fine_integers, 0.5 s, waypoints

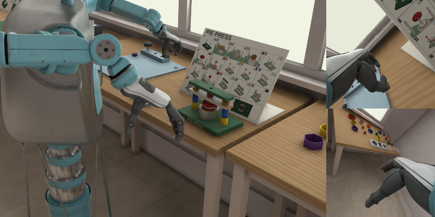R 270 -479 258, 0 0 -100, 96 -29 0, 96, tips 15 -12 123, 21 106 124, 4 106 125. L 480 448 114, 3 1 -100, -86 -51 -3, 19, tips 17 -23 106, 17 -71 107, 6 -43 74. Base. Camera 165 -1267 710, 14 89 -44, 99 -15 1
27037,-47889,25788,-25257,-18661,28,9600,1503,-1202,12308,2121,10564,12425,404,10633,12533,48035,44824,11395,-27123,15393,-296,1864,1677,-2340,10602,1683,-7059,10737,605,-4348,7383,0,0,0

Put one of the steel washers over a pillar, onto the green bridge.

27043,-47899,25804,-25258,-18661,42,9600,1500,-1198,12309,2123,10560,12426,403,10630,12534,52151,57385,5593,-27152,15099,-391,2046,1672,-2270,10625,1647,-7145,10757,606,-4355,7406,1,-9,0
